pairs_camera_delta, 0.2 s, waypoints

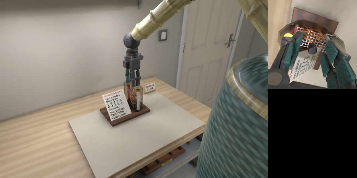R -6 -43 1004, 2 88 48, 54 40 -74, 48. Base. Camera 648, -2 -87 -49

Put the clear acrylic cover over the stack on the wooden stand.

position x=+0 y=-4 z=-3 | base forward=+0 left=+0 turn_left=+0.0
